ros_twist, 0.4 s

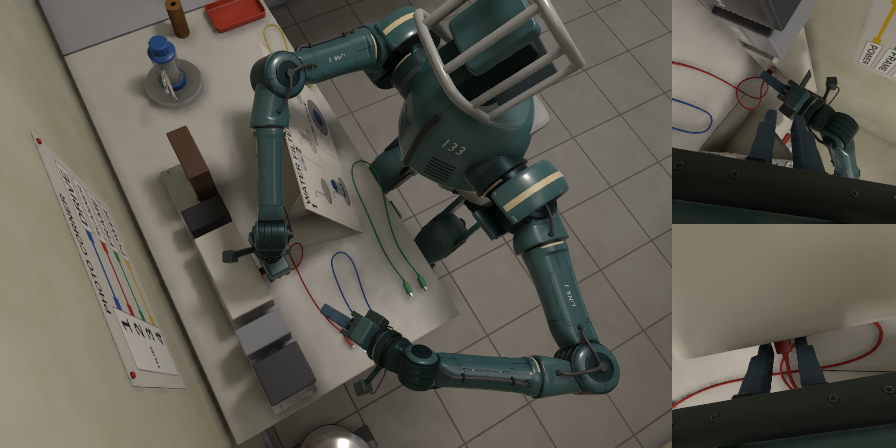R 523 8 57, 10 0 -99, -5 -100 -1, 25. L 476 192 210, 31 -80 -51, 32 -42 85, 18. Base. Camera 603 289 1134, -24 -25 -94, -84 53 7

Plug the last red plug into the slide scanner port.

right_twist: {linear: {x: 0.002, y: 0.019, z: 0.052}, angular: {x: 0.00, y: 0.00, z: 0.00}}
right_gripper: {position: 0.025}
left_twist: {linear: {x: 0.002, y: -0.002, z: -0.002}, angular: {x: 0.01, y: 0.02, z: 0.00}}
left_gripper: {position: 0.018}
cmd_vel: {linear: {x: 0.000, y: 0.000}, angular: {z: 0.000}}
